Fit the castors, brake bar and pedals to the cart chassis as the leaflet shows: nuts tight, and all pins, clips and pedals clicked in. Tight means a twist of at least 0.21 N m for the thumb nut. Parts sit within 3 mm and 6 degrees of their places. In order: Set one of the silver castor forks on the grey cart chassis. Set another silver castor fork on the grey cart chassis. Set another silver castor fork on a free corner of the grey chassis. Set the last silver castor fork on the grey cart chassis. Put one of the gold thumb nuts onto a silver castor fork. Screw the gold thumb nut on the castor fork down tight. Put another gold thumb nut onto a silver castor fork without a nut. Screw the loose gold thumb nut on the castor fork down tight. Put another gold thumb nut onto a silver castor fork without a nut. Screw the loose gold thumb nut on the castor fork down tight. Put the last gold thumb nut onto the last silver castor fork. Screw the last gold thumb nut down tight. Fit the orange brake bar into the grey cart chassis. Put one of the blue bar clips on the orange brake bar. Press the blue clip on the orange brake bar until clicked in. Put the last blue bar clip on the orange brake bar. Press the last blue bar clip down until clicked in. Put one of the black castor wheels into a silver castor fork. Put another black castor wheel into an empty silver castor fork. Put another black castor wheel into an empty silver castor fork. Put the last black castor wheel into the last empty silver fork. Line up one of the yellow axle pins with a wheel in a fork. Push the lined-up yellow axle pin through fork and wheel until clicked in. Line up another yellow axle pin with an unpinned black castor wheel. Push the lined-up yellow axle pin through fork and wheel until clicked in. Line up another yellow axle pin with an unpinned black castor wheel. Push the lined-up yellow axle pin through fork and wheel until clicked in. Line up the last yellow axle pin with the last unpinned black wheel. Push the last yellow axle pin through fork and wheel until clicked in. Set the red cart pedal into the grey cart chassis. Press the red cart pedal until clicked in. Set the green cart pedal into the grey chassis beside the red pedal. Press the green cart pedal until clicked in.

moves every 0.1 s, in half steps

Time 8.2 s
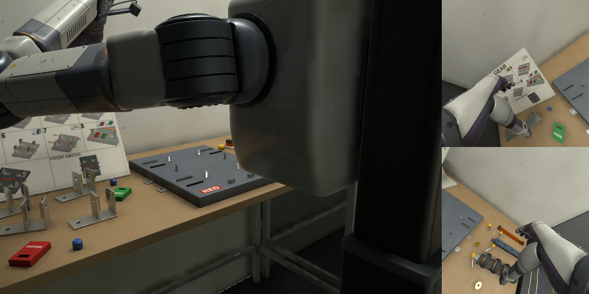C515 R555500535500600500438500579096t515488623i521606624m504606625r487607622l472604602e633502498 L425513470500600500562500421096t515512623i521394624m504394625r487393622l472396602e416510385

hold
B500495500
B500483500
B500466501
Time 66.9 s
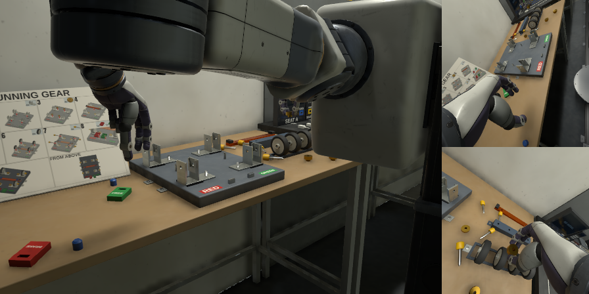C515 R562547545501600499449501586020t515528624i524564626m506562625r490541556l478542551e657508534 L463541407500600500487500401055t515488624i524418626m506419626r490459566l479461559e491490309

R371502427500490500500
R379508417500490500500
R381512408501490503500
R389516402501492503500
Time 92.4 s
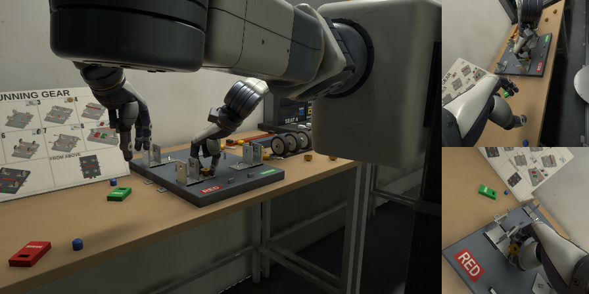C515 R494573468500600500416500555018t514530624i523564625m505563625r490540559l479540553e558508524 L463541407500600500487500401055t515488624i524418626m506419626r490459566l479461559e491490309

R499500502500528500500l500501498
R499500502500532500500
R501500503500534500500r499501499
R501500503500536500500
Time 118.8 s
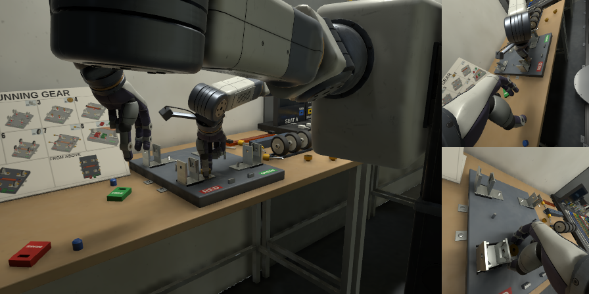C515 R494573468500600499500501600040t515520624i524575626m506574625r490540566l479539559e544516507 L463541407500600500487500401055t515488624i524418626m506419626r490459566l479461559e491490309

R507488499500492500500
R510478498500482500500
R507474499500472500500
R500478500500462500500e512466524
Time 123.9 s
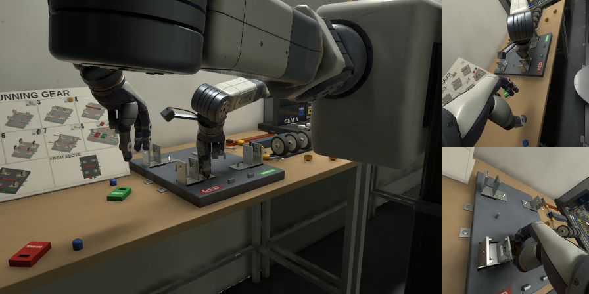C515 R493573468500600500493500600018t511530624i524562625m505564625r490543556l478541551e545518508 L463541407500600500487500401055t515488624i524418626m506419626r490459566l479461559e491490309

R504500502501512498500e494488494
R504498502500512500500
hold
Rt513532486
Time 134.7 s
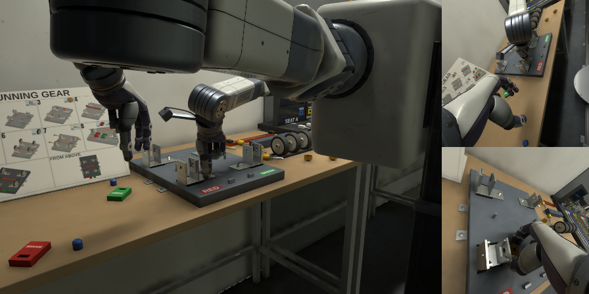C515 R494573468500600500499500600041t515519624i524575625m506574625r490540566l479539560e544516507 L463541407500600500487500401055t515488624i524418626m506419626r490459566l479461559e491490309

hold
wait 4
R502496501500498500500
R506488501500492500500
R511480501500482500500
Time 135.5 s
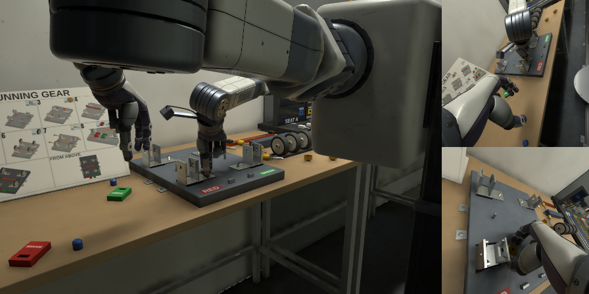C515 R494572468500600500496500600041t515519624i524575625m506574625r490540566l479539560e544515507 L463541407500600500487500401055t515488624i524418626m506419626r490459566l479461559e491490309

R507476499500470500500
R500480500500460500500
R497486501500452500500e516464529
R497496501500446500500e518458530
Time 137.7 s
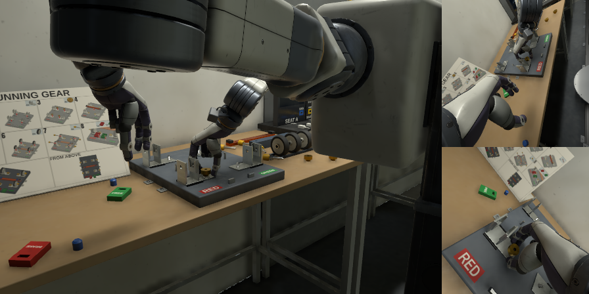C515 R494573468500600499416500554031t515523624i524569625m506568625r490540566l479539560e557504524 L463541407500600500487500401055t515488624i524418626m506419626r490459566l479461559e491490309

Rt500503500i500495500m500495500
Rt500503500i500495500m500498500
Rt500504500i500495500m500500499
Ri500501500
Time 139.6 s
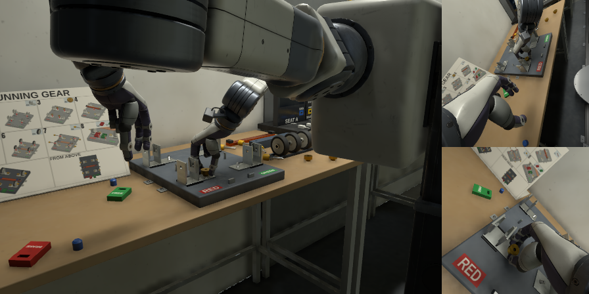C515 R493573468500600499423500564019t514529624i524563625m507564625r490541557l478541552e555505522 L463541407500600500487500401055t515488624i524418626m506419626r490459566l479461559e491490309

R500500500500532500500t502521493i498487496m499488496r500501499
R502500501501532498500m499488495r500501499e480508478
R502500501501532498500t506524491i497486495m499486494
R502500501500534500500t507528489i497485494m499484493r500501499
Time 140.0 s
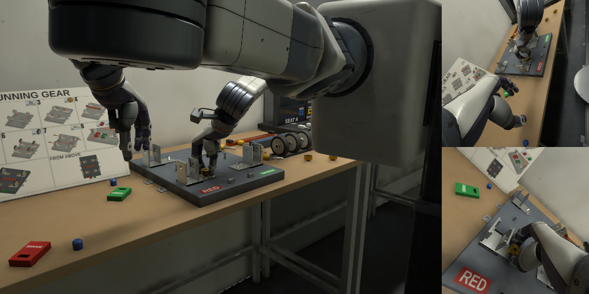C515 R493573468500600500438500579018t511530623i525562625m506564626r490542556l478542551e552507518 L463541406500600500487500401055t515488624i524418626m506419626r490459566l479461559e491489309

R502500501500534500500t509530488i496483494m500482492
R502500501500534500500e483510480
R504500502501530498500t511530488i496484494
R504500502500524500500t513531488
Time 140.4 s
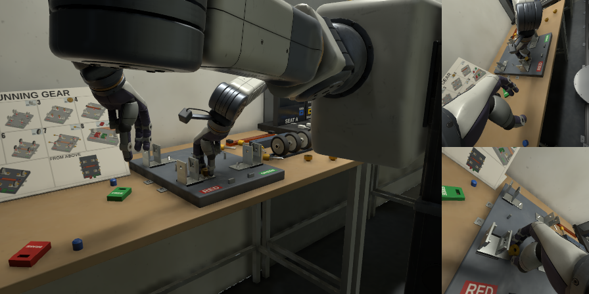C515 R493573468500600500456500590018t508530623i524561625m508564626r490543556l478542551e548509514 L463541407500600500487500401055t515488624i524418626m506419626r490459566l479461559e491490309

R504500500500516500500e496520491
R504500500498514499500t515531487m497482491
R504500500499512497500
R504500500501512498500t517531487m497481491e498522492
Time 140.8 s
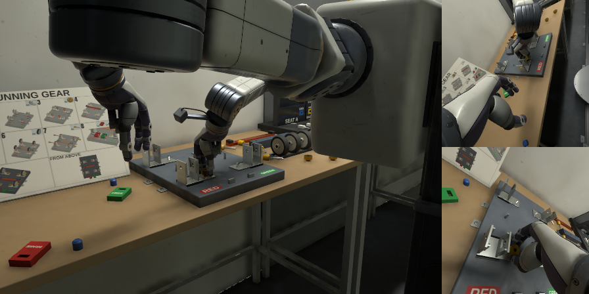C515 R493573468500600500463500593018t508530623i525561625m506564626r490543556l478542551e548512513 L463541407500600500487500401055t515488624i524418626m506419626r490459566l479461559e491490309

R504500500501512498500
R504500502500514500500
R502500501500514500500t518531487i496482493m501483492
R498498499499512502500i496480492m501488494
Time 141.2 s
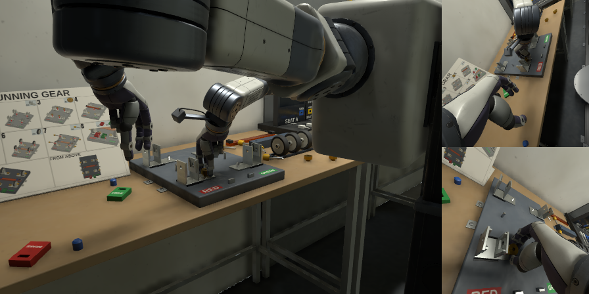C515 R494573468500600500470500596017t512530624i525563626m506560624r490543556l478542551e547515512 L464541407500600500487500401055t515488624i524418626m506419626r490459566l479461559e491490309

R496500498498512499500
R495500497498512499500
R496500498500516500500
R496500498499524502500t516532486
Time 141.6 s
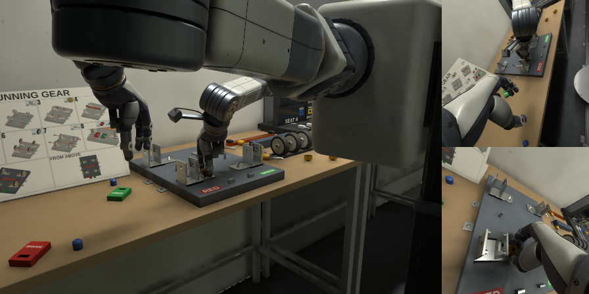C515 R494573468500600500479500598017t511530624i524563626m506560624r490543556l478542551e547516511 L463541407500600500487500401055t515488624i524418626m506419626r490459566l479461559e491490309

R495500497500528500500
R495500497500524500500t518532485e487500482
R495500497500516500500
R496498498499512502500
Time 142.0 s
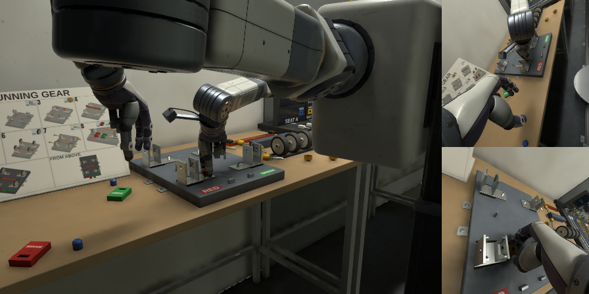C515 R495573468501600500492500600015t511531623i524564626m506558623r490543556l478542551e545517508 L464541407500600500487500401055t515488624i524418626m506419626r490459566l479461559e491490309

R493498496499512502500t520531486i496478491m499490496e493494492
R489498499499514502500m500494498e491488491
R488498498499512502500e491486491
hold
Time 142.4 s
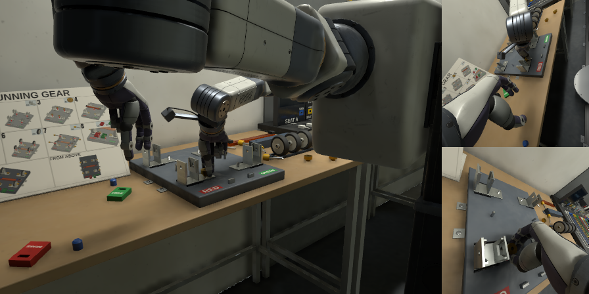C515 R495573468501600500499500600014t512531623i525564626m506556623r490543556l478542551e544516507 L464540407500600500487500401055t515488624i524418626m506419626r490459566l479461559e491490309

Ri495477490
hold
hold
R496502498500500500500i500478491
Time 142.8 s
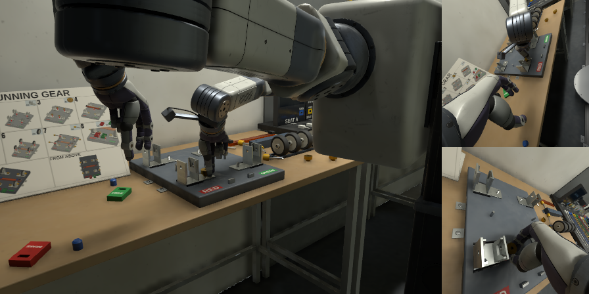C515 R496573468501600500499500600012t513532623i519564625m506555623r490543556l478542551e544516507 L464540407500600500487500401055t515488624i524418626m506419626r490459566l479461559e491490309

Rt506528488i502482493m499492495
hold
R487500502
Rt507526489i498476492m500496500
hold
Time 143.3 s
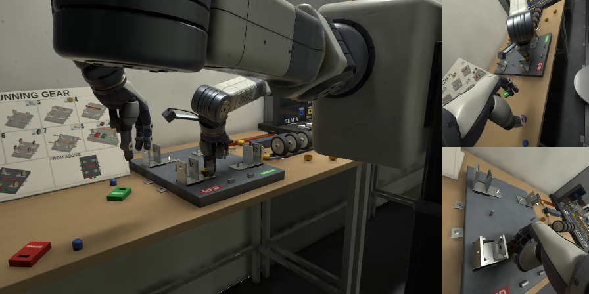C515 R496573468501600500500500600005t510536622i522564626m505547619r490543556l478542551e544516507 L464541407500600500487500401055t515488624i524418626m506419626r490459566l479461559e491490309

R488500501t505515496i500487497m500499500
R484498500t501501499i501499499m500501499
R482498500498500504500t500498499i500503499m500504499
Rt501497499i500504499m500505500
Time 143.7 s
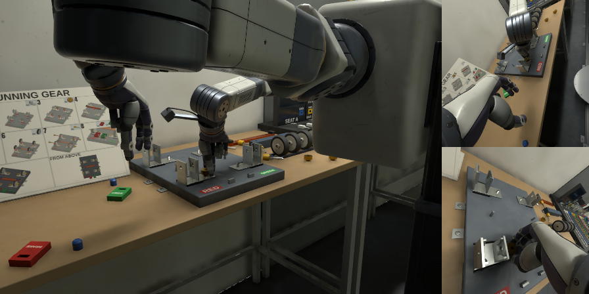C515 R495573468501600500500500600010t509533622i522567626m505549618r490543556l478542551e544516507 L464541407500600500487500401055t515488624i524418626m506419626r490459566l479461559e491490309

Rt503491501i500509500m500515503r500499502l500499501
Rt505485502i501512500m500524505r500498504l501498503
Rt505487502i501508500m501530506l501498506
Rt503493501i501500499m502529505r500499506l501498504
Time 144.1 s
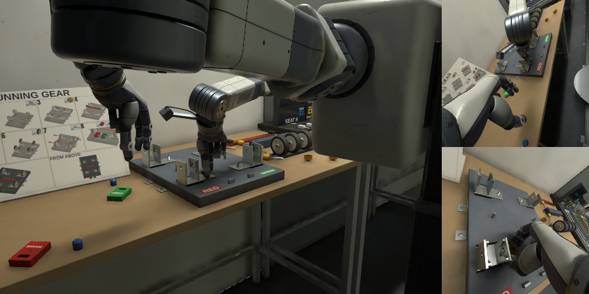C515 R494573468500600500500500600042t514519624i523578625m505575624r490541560l479540555e544516507 L463541406500600500487500401055t515488624i524418626m506419626r490459566l479461559e491490309

Rt501499501i501497500m502508502l500500502
Ri501497500m501496501r500500504l500500502
Rl500500502
Rr500500502
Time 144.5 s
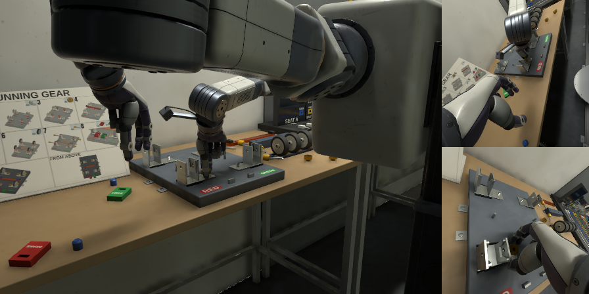C515 R494573468500600500500500600041t515519624i524575625m507576625r490541564l478539558e544516507 L463541406500600500487500401055t515488624i524418626m506419626r490459566l479461559e491490309

Rm500498500r500500502l500500502
hold
hold
hold
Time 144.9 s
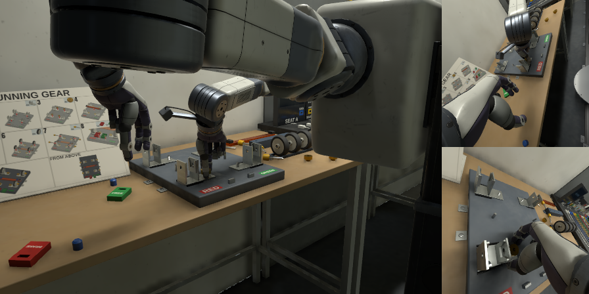C515 R494573468500600499500501600040t515519624i524575625m507574625r490541566l478539559e544516507 L463541407500600500487500401055t515488624i524418626m506419626r490459566l479461559e491490309

hold
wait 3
R503494499500496500500
R506486501500490500500
R508478502500482500500
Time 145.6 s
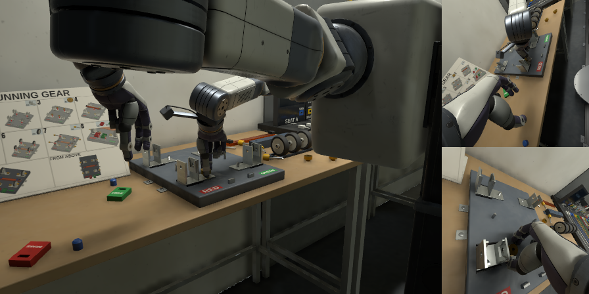C515 R494572468500600500497500600040t515519624i524575625m507574625r490541566l478539559e544515508 L463541407500600500487500401055t515488624i524418626m506419626r490459566l479461559e491490309

R506476501500470500500
R501480498500460500500
R498488499500450500500e516464529
R496496500500444500500e516442529
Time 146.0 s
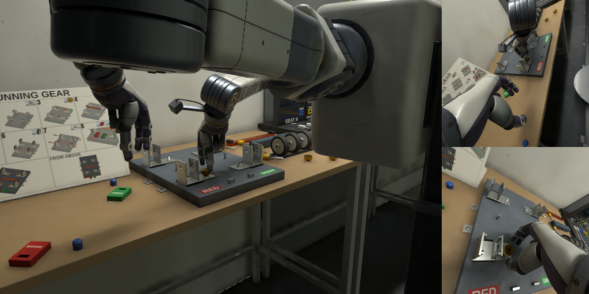C515 R495568468500600499473501596040t515519624i524575625m507574625r490541566l478539559e547510512 L463541407500600500487500401055t515488624i524418626m506419626r490459566l479461559e491490309

R497500501500440500500
R497500501500440500500e524460531
R498500499500442500500e529484536
R497504501500446500500
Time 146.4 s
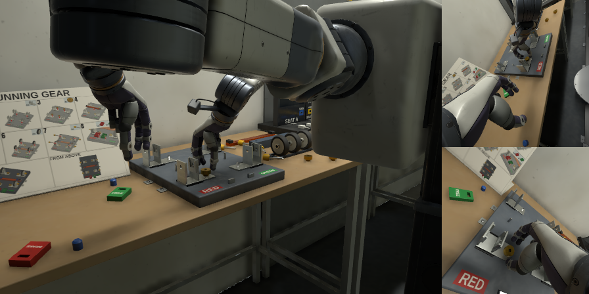C515 R494568468500600500437500578040t515519624i524575625m507574625r490541566l478539559e551501518 L463541407500600500487500401055t515488624i524418626m506419626r490459566l479461559e491490309

R498514499500450500500
R497520501500460500500
R498522499500474500500
R500518500500486500500
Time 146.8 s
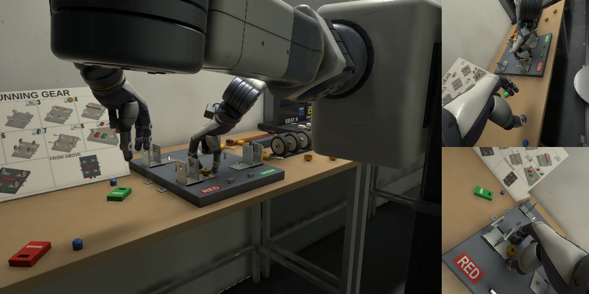C515 R494571468500600500418500558040t515519624i524575625m507574625r490541566l478539559e556502523 L463541407500600500487500401055t515488624i524418626m506419626r490459566l479461559e491490309

R500512500499492502500
R500506500
R500504500
R500502500500500500500
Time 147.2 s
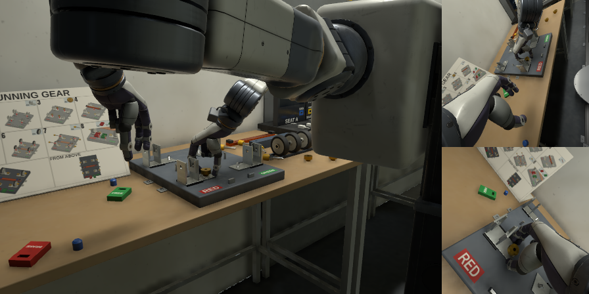C515 R494573468500600500416500554040t515519624i524575625m507574625r490541566l478539559e557503524 L463541407500600500487500401055t515488624i524418626m506419626r490459566l479461559e491490309

hold
hold
R499478502t500499500i500501500m500501500
R504456509
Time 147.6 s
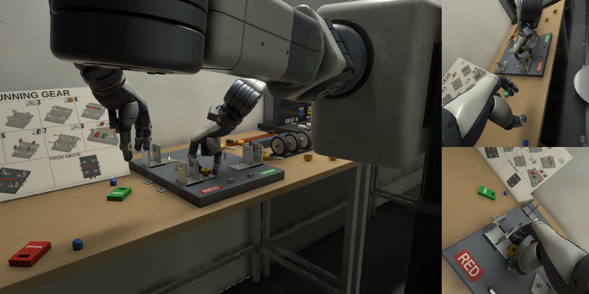C515 R493571468500600500416500554041t514519624i524575625m507575625r490541566l478539559e557503524 L463541407500600500487500401055t515488624i524418626m506419626r490459566l479461559e491490309

R521440541500506500500
R542440579500512500500e569456553
R556446607500516500500e598458568
R563454620500516500500e614466567
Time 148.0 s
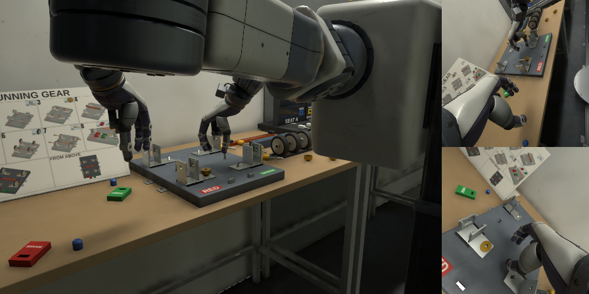C515 R502560484499600500421500561042t514519624i524575625m507575625r490541566l478539559e569495533 L463541407500600500487501401055t515488624i524418626m506419626r490459566l479461559e491490309

R564464622501516498500e618474558
R564470622501516498500e625480551
R566480623501516498500e628490541
R565488625501518498500e626496531
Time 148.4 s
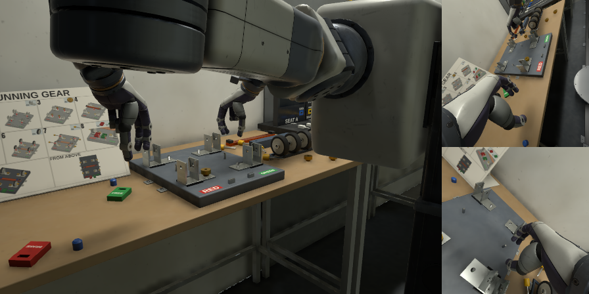C515 R515554508500600500428500569042t514519624i524575625m507575625r490541566l478539559e593492543 L463541407500600501487501401055t515488624i524418626m506419626r490459566l479461559e491490309

R566504628501518498500e624510523
R565520625500518500500e620516514
R560550613500516500500
R549576592500512500500
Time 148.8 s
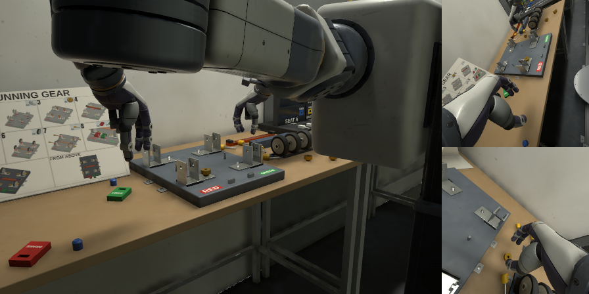C515 R527560531500600500436500577042t514519624i524575625m507575625r490541566l478539559e616495546 L463541407500600500487500401055t515488624i524418626m506419626r490459566l479461559e491490309

R530582559501508498500
R515572531
R504546509
R502524501
